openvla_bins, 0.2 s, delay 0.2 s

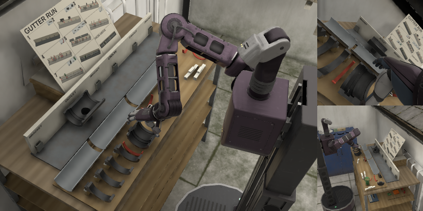R -59 90 1263, -4 65 76, -87 -39 29, 81, tips 13 -23 96, 18 101 97, 3 102 98, -11 102 95, -24 99 77. Base. Camera 1116, 2 -66 -75

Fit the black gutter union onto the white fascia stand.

128 135 138 128 128 128 255 128 128 128 128 128 128 128 128 128 128 128 128 128 128 128 128 128 128
